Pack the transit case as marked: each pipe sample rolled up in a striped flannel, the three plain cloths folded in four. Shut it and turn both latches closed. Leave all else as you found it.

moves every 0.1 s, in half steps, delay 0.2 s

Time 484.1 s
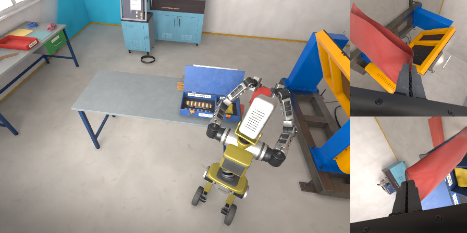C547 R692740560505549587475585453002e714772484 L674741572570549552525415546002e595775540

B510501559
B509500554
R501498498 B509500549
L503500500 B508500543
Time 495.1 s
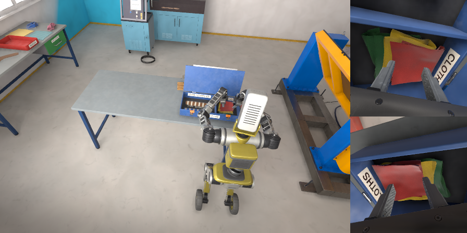C547 R648817590483593531485529405053e694794518 L624816594526594524515471595052e566794532

R515444494504502495500 L484444500506498502500
R518446494505502494500 L482446500506498502500
R519446493505502494500 L480448502506498505500
R522448492505502494500 L479448500506498505500
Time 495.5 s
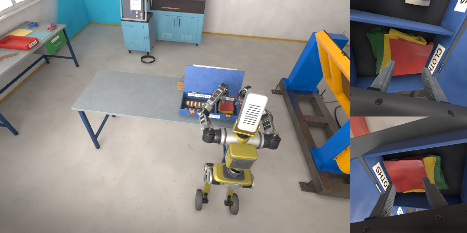C547 R651804589486593534485532406053e695788519 L621804594523593528515468593052e564789533

R522448492508502494500 L477448499507498504500e481470504
R523452491508502494500e523468498 L476452498507498504500e473468504
R515472494e517476499 L483470499506500502500
Re506490500
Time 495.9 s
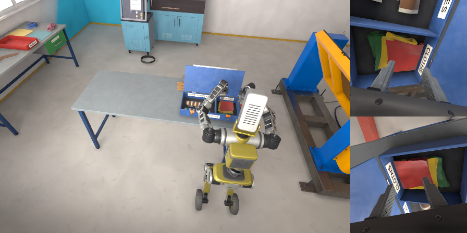C547 R656793587491592539485538409053e699782519 L615793594520592534515463592052e561782534

hold
R500500500
hold
hold
B504500500
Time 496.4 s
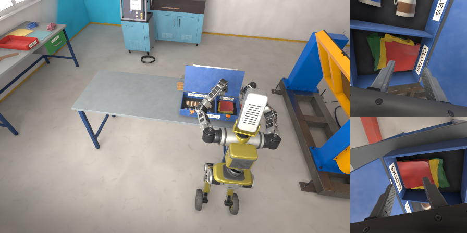C547 R657792587492592539485538409053e700781519 L615792594519592535515462591052e560782534

B516500500
B529500500
B534500500
B527500501
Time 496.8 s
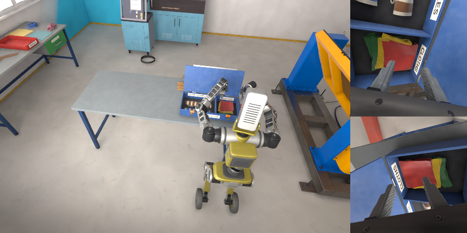C547 R658791593492592539485538409053e701781525 L616791600520592535515462591052e560782541

B512500501
hold
hold
hold
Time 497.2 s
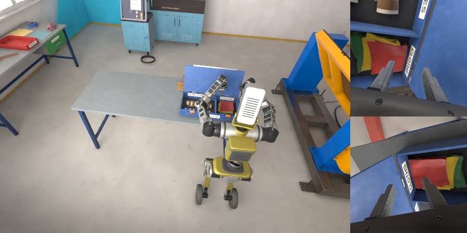C547 R658792601492592539485538409053e701781533 L616792607519592535515462591052e561782548

hold
hold
hold
R500496500 L500496500
R500482500e500482500 L500482500e500482500
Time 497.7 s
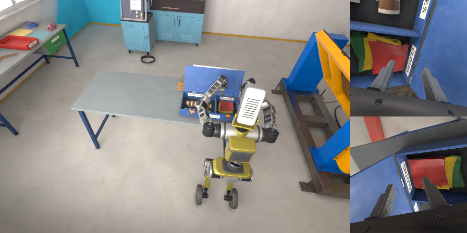C547 R658792600492592539485538409053e701781532 L616792607519592535515462591052e561782548

R500466500e500466500 L500466500e500466500
R500454500e500456500 L500454500e500456500
R500450500e499454502 L500450500e503454500
R498454499e499454502 L500454500e502454501
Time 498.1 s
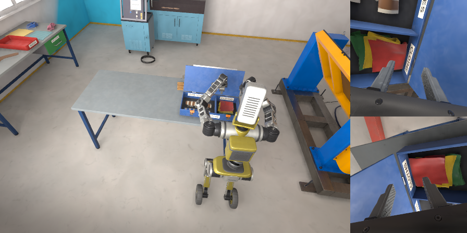C547 R658786600492592539485538409053e701774532 L616786607519592535515462591052e561775548

R500462500e500460500 L500460500e500460500
R502462501e500462500 L500462500e500460500
R500460500e500460500 L501460498e500460500
R498462499e500462500 L500462500e500462500
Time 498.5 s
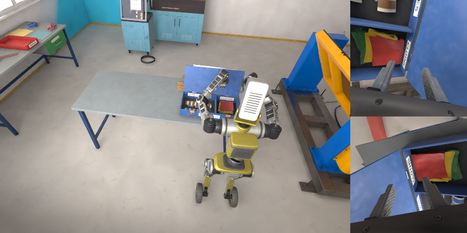C547 R658776600492592539485538409053e701765532 L616776607519592535515462591052e561765548

R500472500e501468498 L499472502e498470499
L500488500e498484499
hold
hold
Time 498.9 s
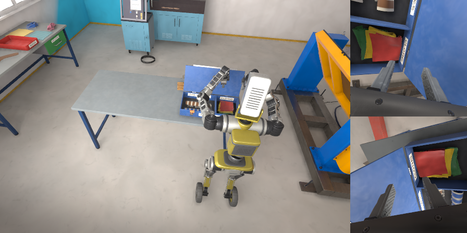C547 R658769600492592539485538409053e701758532 L616769607519592535515462591052e561759548

hold
L500498500
R502500494 L499498504
R517506467498498499500e537508484 L492488519507498501500
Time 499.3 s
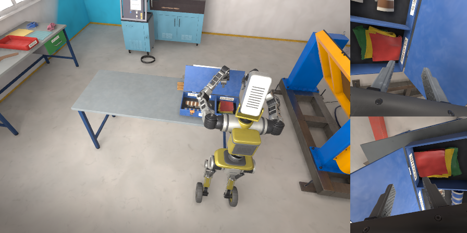C547 R658769600492592539485538409053e701758532 L616769607519592535515462591052e561759548

R532512438498494499500e570504470 L484476534514498502503
R539516423498494499500e586498457 L482472540517498501500
R540518419497494497500e583496452 L481472541517496501500
R539518420497494497500e573494451 L479474543517496501500
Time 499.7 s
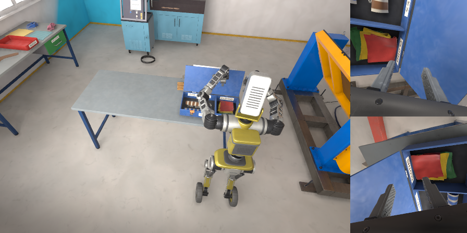C547 R663771591491592539488538408053e714759526 L614766612518589541514456589055e560757548

R539518420497494497500e568498447 L479472543519496503500
R539518420496494499500 L481470541519498503500
R539518420496494499500 L481472541518498500500
R539518420497494497500 L482472543518496500503
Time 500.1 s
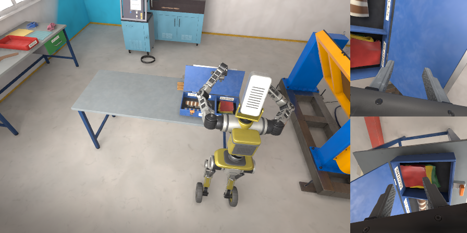C547 R671775574492592538493537407053e729759515 L609760621516583553513445583055e560753548

R539516420497492497500 L481472541517496501500
R540516421497492497500 L482470540517498501500
R540518421497494497500 L481470541517496501500
R537518422497494497500 L481472541517496501500
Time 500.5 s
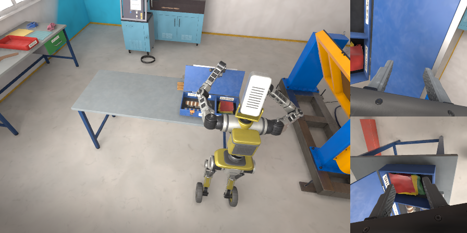C547 R680779556491593536498536407053e740761500 L605754631514576564511435575058e559750548

R535516428497494497500 L483474538517498501500
R522510456 L489482525512498502500
R507502485
hold
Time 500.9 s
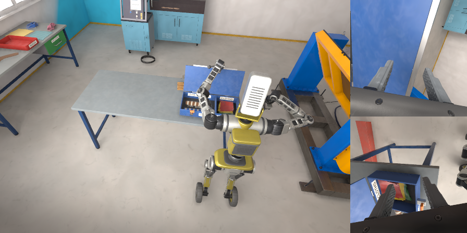C547 R688782540491594534502535406053e748758484 L601748639512568573511426567058e560747548

hold
R500500500
hold
L498502499
hold
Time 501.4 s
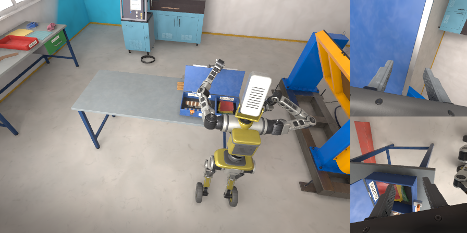C547 R688782540491594534503534406053e748758483 L601747640511567573511426566058e560748548

hold
hold
L504508508
L504516517500500500497
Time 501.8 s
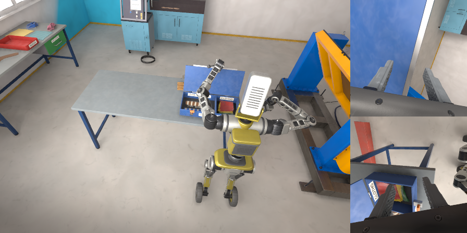C547 R688782540491594534503534406053e748758484 L601748639511567573511426566058e560748548

L504520519
L503518518
L503518518
L503518518501500498500
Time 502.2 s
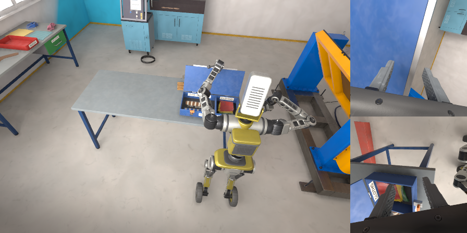C547 R688782540491594534503534406053e748758484 L602751643511567573511426566055e562748548

L504516519
L504518519500502500496
L504516519
L503516518
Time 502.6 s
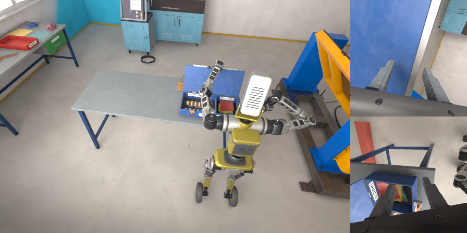C547 R688782540491594534503534406053e748758484 L603756648512567573511426566051e566748548

hold
L500502503
hold
hold
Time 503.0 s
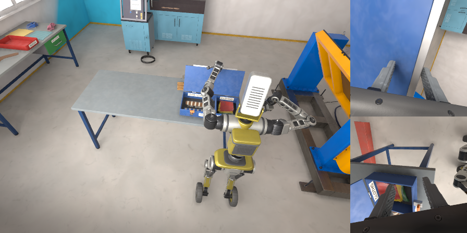C547 R688782540491594534503534406053e748758484 L603758650512567573511426566051e568747548

L500496494500498500495
L498494487500498500492
L494494485
L494496482500500500496
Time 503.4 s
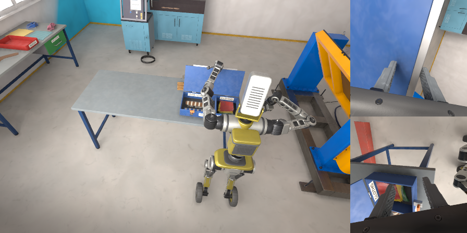C547 R688782540491594534503534406053e748758484 L603757649512567574510425566043e567747548

L495494478
L495496475497500500497
L495496472
L495496469497500500497
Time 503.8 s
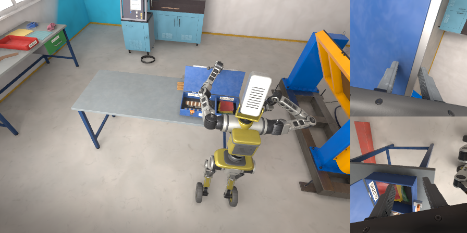C547 R688782540491594534503534406053e748758484 L602755644512567574510425566037e562750548

L493496468
L493500468497500500497
L493500468
L495502469
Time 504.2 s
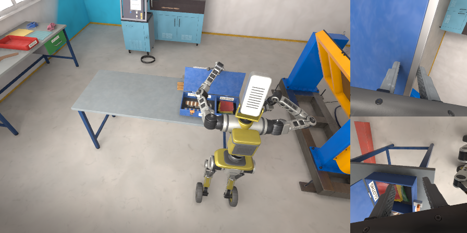C547 R688782540491594534503534406053e748758484 L601753637512567573510426566031e556753548

L495502469
L495502469497500500496
L495504469
L495504469497500500500
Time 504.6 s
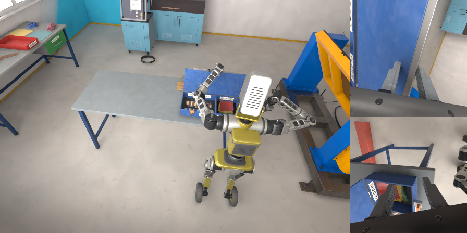C547 R688782540491594534503534406053e748758484 L600753630512568573510426567027e552755547

L495504469
L496502468499500502497
L496504465
L494506464
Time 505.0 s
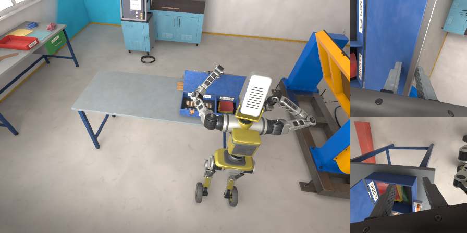C547 R688782540491594534503534406053e748758484 L599754623511569572511427568024e547758546

L493506465498500499500
L494506466
L496508465497500500500
L496510465497500500497
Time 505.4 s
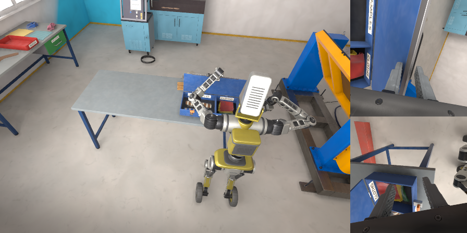C547 R688782540491594534503534406053e748758484 L597755615511569571510428568024e543761544

L494510466
L494510466
L495512469
L495512472
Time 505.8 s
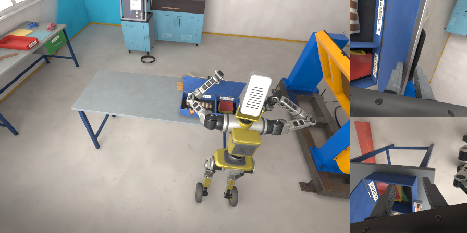C547 R688782540491594534503534406053e748758484 L596758607511570571511428569022e539764542

L497512476499500502500
L497510482
L499506486
L499504492
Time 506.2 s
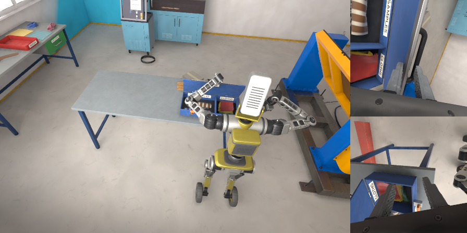C547 R688782540491594534503534406053e748758484 L595760602511570570511429569022e537766540

hold
L501500498
hold
L500500500
hold
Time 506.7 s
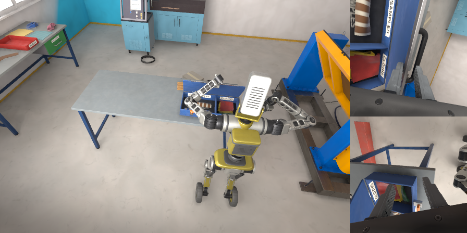C547 R688782540491594534503534406053e748758484 L595761600511570570511429570022e536766540

L498502496498502499500
L496506489
L496508483497500500500
L494512479e485498493
L495516475e473494488
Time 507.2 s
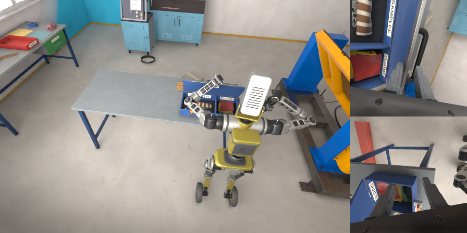C547 R688782540491594534503534406053e748758484 L595762599512571569511430570022e535767539

L495520472e475498487
L495522469497500500500e482508487
L494526466
L494528466
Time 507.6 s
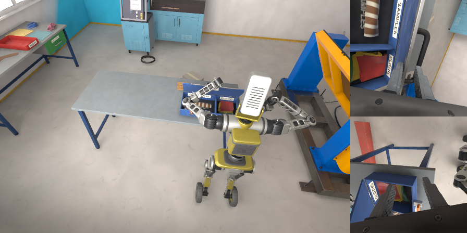C547 R688782540491594534503534406053e748758483 L594766593511572569511430571022e530767536

L496532465499500502500
L496534465497500500500
L494536466497500500500
L495536469497500500500
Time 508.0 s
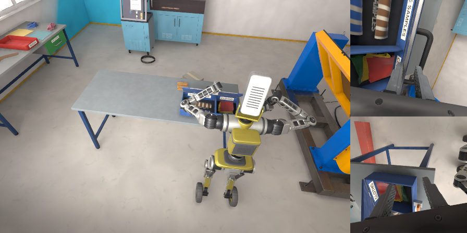C547 R688782540491594534503534406053e748758483 L592773585511573567511432572022e527771533

L495538469
L496540471497500500500
L495540472
L496542473497500500500
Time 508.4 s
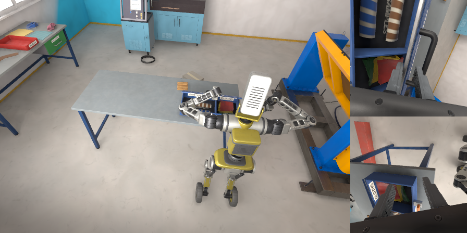C547 R688782540491594534503534406053e748758483 L591782578511574566511433573022e523776528

L497542476497500500503
L497540479497500500500
L497538482
L499538483499500502500
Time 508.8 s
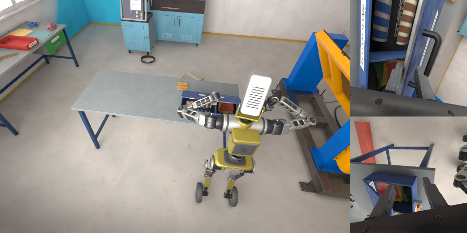C547 R688782540491594534503534406053e748758483 L590791572511576564511435575025e520780523

L497540485497500500500
L498538487
L498534490499500502503
L499532492
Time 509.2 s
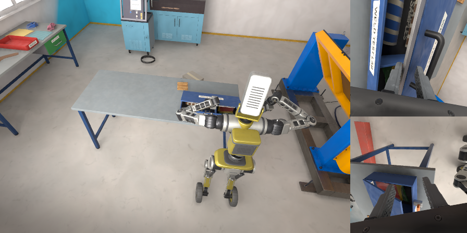C547 R688782540491594534503534406053e748758483 L590800569511577563512436576025e518783519

L501532493e491504489
L500528494498500499500
L500524497497500500503
L500522497
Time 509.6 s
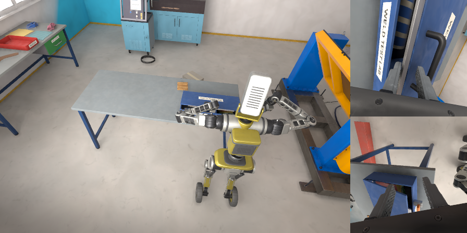C547 R688782540491594534503534406053e748758483 L590808567510577563512437576029e516785516

L500518497
L501518498
L500516500
L500512500
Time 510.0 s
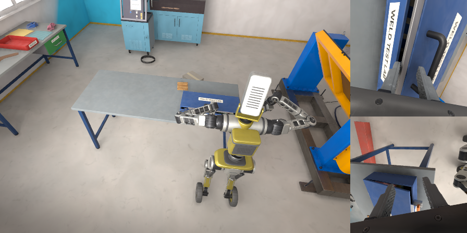C547 R688782540491594534503534406053e748758483 L590813566510578562512438577032e516786514

L500510500498502499500
L500510500
L500508500500500500500
L502508501
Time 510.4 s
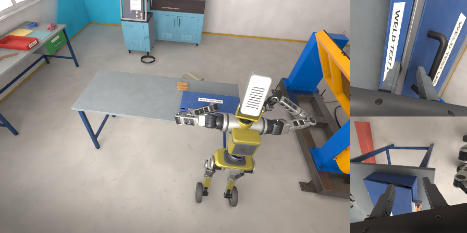C547 R688782540491594534503534406053e748758483 L590816566511579561512438578032e515787513

L502508501499500502503
L502506501
L500506500
L500504500
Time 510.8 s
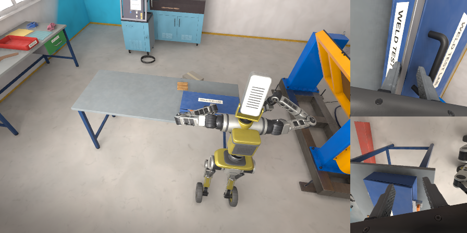C547 R688782540491594534503534406053e748758483 L590818566510579560512439578036e516788513

L500504500
L502504501
L500504503
L500504503
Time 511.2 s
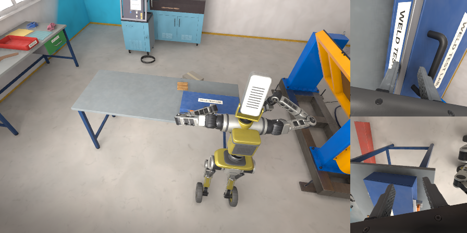C547 R688782540491594534503534406053e748758483 L590820566510579560512439578035e516788512

hold
L500504500
L500504500
hold
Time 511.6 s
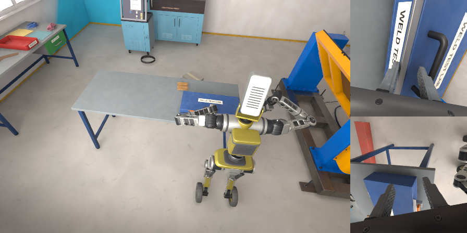C547 R688782540491594534503534406053e748758483 L590820566510579560512439578035e516788512

hold
hold
L500502497
L500502494
L499502492
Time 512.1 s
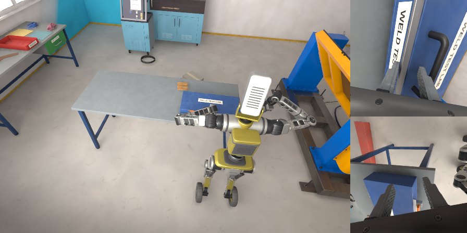C547 R688782540491594534503534406053e748758483 L590821566510579560513439578035e516788512

L498502493
L498502493502498501500
L500502494
hold
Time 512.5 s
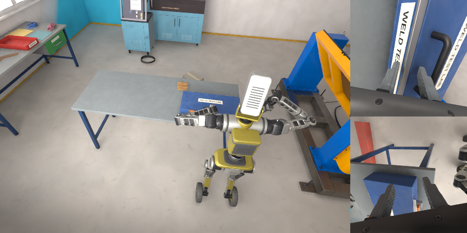C547 R688782540491594534503534406053e748758483 L589821565510579561512439578035e515789511

hold
hold
L498472477497500500500
L499444457492500501500
L521440460482500503500e529490546
